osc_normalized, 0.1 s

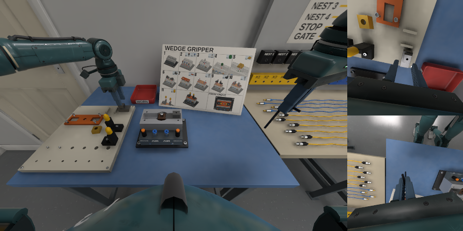R 332 -274 1069, 3 1 -100, -36 93 0, 4. L 550 244 934, 1 -3 -100, 100 0 1, 35. Base. Head 0 43. Camera 112 0 1244, 73 0 -68, 0 -100 0

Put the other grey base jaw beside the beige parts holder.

[0.000, 0.000, 0.000, 0.000, 0.000, 0.000, 1.00, -0.065, -0.126, 0.080, 0.000, 0.000, 0.000, 0.37, 0.000, 0.000, 0.000, 0.000, 0.000]
